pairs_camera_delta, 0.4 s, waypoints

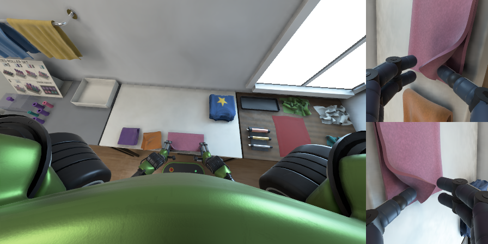R 135 178 881, -16 -50 85, 3 -86 -50, 27, tips 0 -23 146, 12 21 147, -12 21 147. L -99 168 888, 26 -48 84, -4 86 50, 26, tips 0 22 146, 12 -21 146, -12 -21 147. Base. Head 3 66. Camera 1701, 0 -41 -91

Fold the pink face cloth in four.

R: position x=+3 y=+27 z=-20 rotation rx=-8.9 ry=+1.0 rz=+0.8 grip=-1 thumb thumb_x=+0 thumb_y=+0 thumb_z=+0 index index_x=+0 index_y=+0 index_z=+0 middle middle_x=+0 middle_y=+0 middle_z=+0 | L: position x=-6 y=+27 z=-20 rotation rx=-8.9 ry=-1.7 rz=-0.4 grip=-1 thumb thumb_x=+0 thumb_y=+0 thumb_z=+0 index index_x=+0 index_y=+0 index_z=+0 middle middle_x=+0 middle_y=+0 middle_z=+0 | base forward=+0 left=+0 turn_left=+0.0
